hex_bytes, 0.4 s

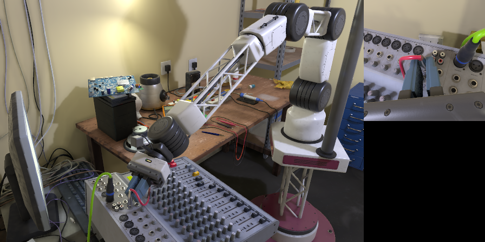R -124 475 551, -44 42 -79, -89 -6 46, 10. Camera 1423, 0 44 90, 100 1 0

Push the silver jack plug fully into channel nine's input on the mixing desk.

7DC80C813800800800FF7
